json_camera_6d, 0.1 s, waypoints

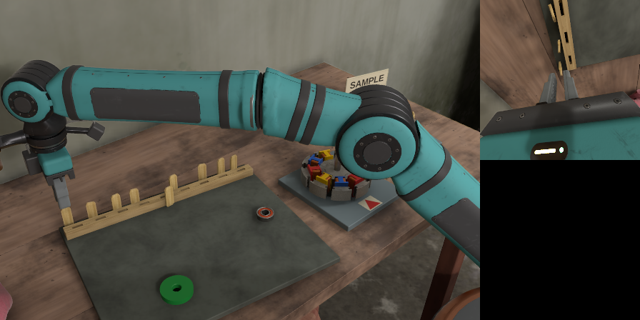R -334 71 990, 0 82 57, 51 49 -71, 15. Camera 710, 0 -82 -57
{"arm": {"position": [-0.334, 0.071, 0.990], "rotation": [0.862, -0.290, 0.417, 0.508, 0.492, -0.708], "gripper": 0.015}}

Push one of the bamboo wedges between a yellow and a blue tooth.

{"arm": {"position": [-0.334, 0.074, 0.993], "rotation": [0.809, -0.330, 0.486, 0.588, 0.465, -0.662], "gripper": 0.015}}
